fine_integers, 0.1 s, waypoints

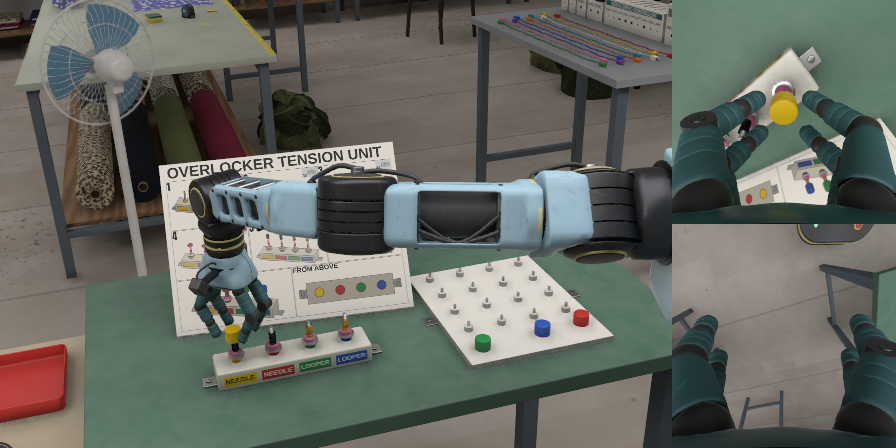R 360 -307 279, 0 0 -100, 0 100 0, 112, tips 19 -66 131, 19 66 131, -19 66 131, -19 -66 131. L 287 715 91, 0 0 -100, 40 92 0, 31, tips 19 24 131, 19 -24 131, -19 -23 131, -19 24 131. Base. Camera -801 492 770, 90 5 -42, 3 -100 -5
36035,-30678,27931,-8,-31399,-1,11170,1858,-6585,13116,1857,6570,13121,-1857,6570,13121,-1857,-6570,13121,28702,71458,9134,6362,30740,-14,3107,1881,2352,13129,1857,-2375,13063,-1857,-2330,13092,-1857,2354,13101,0,0,0

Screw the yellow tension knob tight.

36063,-30650,27930,-8,-31406,-16,11170,1858,-6583,13116,1857,6567,13123,-1857,6567,13123,-1857,-6567,13123,29300,71627,8999,1585,31362,-57,3104,1884,2304,13124,1857,-2383,13058,-1857,-2335,13086,-1857,2361,13095,-10,5,0
